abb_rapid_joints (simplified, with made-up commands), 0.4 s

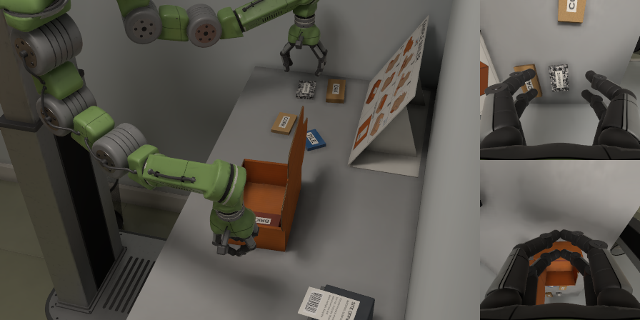R joints 22 5 57 47 131 153 -84, 524 -311 134, -2 26 -97, -100 -6 0, 0, tips 18 -6 146, 18 7 146, -18 7 146, -18 -6 146. L joints 31 9 53 45 52 -137 20, 504 451 119, 0 -1 -100, -100 2 0, 78, tips 18 47 146, 18 -47 147, -18 -47 147, -18 46 147. Torso joints 723. Base. Camera 867 -1279 1253, -24 72 -65, 96 29 -4
T_ROB_R: MoveAbsJ [21.8,4.7,57.2,47.1,130.8,152.6,-83.6], v10, fine, tool0;
T_ROB_R: g_MoveTo 0.0;
T_ROB_R: Set_thumb [18.1,-5.9,145.6];
T_ROB_R: Set_index [18.4,7.1,145.6];
T_ROB_R: Set_middle [-18.4,7.0,145.7];
T_ROB_R: Set_ring [-18.4,-6.1,145.6];
T_ROB_L: MoveAbsJ [31.2,8.7,53.3,45.2,52.3,-137.0,19.6], v10, fine, tool0;
T_ROB_L: g_MoveTo 77.8;
T_ROB_L: Set_thumb [18.2,47.2,146.3];
T_ROB_L: Set_index [18.4,-46.6,146.6];
T_ROB_L: Set_middle [-18.4,-46.9,146.8];
T_ROB_L: Set_ring [-18.4,46.5,146.5];
Set_torso [722.6];
Set_base [0.0,0.0,0.0];

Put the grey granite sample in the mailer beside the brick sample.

T_ROB_R: MoveAbsJ [21.8,4.7,57.2,47.0,130.8,152.6,-83.6], v10, fine, tool0;
T_ROB_R: Set_thumb [18.1,-3.9,144.2];
T_ROB_R: Set_index [18.4,3.8,144.3];
T_ROB_R: Set_middle [-18.4,3.7,144.3];
T_ROB_R: Set_ring [-18.4,-2.8,144.2];
T_ROB_L: MoveAbsJ [34.8,15.1,44.9,42.8,45.9,-128.3,16.5], v150, fine, tool0;
T_ROB_L: g_MoveTo 78.3;
T_ROB_L: Set_thumb [18.2,47.4,146.3];
T_ROB_L: Set_index [18.4,-47.0,146.6];
T_ROB_L: Set_middle [-18.4,-46.2,146.2];
T_ROB_L: Set_ring [-18.4,46.6,146.5];
Set_base [0.0,0.1,0.0];
